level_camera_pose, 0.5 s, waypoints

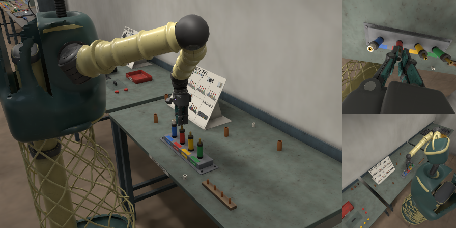R 10 795 1603, 0 100 0, 38 0 -92, 12. Base. Camera 957, -2 43 90, 100 5 0
R503699651500600500538500408012 B500500500

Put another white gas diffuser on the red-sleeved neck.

R503700651499600502538502408007
